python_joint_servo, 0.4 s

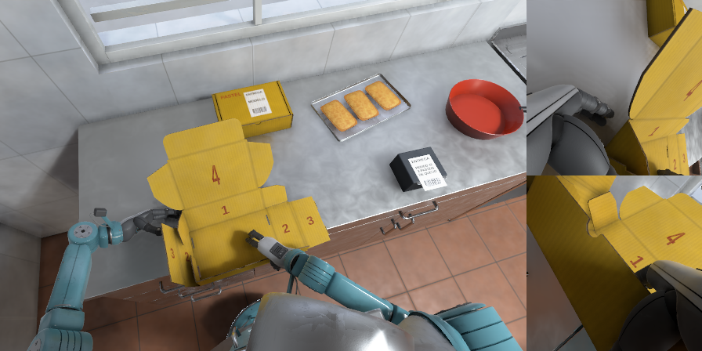R joints -6 18 -43 124 -5 -56 19, 316 -18 904, 16 16 -97, 83 51 22, 96, tips 16 -7 123, 21 106 124, 4 106 125. L joints 35 41 -40 58 121 -73 26, 454 217 964, -37 -93 -1, -67 26 70, 96, tips 16 8 123, 21 -106 124, 4 -105 125. Torso joints 419. Base. Camera 147 39 1777, 43 -13 -89, -26 -97 1
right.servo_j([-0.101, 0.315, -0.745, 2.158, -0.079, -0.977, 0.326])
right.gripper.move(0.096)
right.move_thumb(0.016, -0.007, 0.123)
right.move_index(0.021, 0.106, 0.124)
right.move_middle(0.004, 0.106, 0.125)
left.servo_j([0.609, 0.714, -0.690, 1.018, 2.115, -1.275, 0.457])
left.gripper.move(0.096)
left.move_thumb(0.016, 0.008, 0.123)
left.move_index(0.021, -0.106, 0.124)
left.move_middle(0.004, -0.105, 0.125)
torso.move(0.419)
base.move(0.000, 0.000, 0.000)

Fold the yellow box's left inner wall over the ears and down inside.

right.servo_j([-0.082, 0.309, -0.747, 2.125, -0.036, -1.029, 0.321])
right.gripper.move(0.084)
right.move_index(0.021, 0.106, 0.125)
right.move_middle(0.004, 0.083, 0.127)
left.servo_j([0.559, 0.760, -0.682, 1.225, 2.081, -1.195, 0.444])
left.gripper.move(0.091)
left.move_thumb(0.015, 0.005, 0.124)
left.move_index(0.021, -0.098, 0.125)
left.move_middle(0.004, -0.101, 0.125)
